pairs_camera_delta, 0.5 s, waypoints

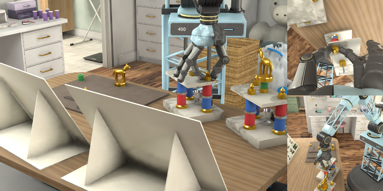R 221 -76 1655, 2 94 34, -99 7 -14, 20, tips 0 -22 175, 30 102 173, 0 21 178, -30 102 173. Camera 659, -2 -94 -34

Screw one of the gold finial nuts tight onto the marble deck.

position x=+0 y=-2 z=-1 rotation rx=-0.3 ry=-7.7 rz=-2.6 grip=+5 thumb thumb_x=+0 thumb_y=-3 thumb_z=+0 index index_x=+0 index_y=+5 index_z=-2 middle middle_x=+0 middle_y=+2 middle_z=+0 ring ring_x=+0 ring_y=+5 ring_z=-3
